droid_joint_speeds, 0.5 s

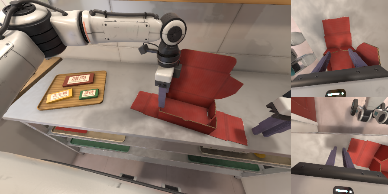R joints 108 76 -111 112 -87 85 -143, 396 -383 31, 0 0 -100, 4 100 0, 24. L joints 100 14 -95 87 101 -84 -25, 457 -2 76, 0 -6 -100, 99 -13 0, 76. Torso joints 271. Base. Head 12 50. Camera 144 15 435, 63 13 -77, 20 -98 0

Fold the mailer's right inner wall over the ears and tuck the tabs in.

[-0.10, -0.02, -0.03, 0.06, -0.07, -0.11, 0.13, 0.81, 0.00, 0.00, 0.00, 0.00, 0.00, 0.00, 0.00, 0.40, 0.000, 0.000, 0.000, 0.000, 0.00, 0.00]
